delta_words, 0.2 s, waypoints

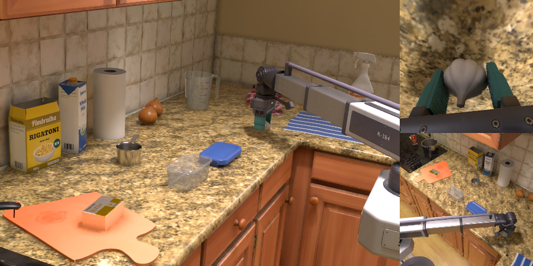R 270 600 1980, 0 100 0, -43 0 -90, 53. Base. Camera 649, 2 31 95, 100 -7 0

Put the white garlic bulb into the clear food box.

R up 29 close 8 B500500500
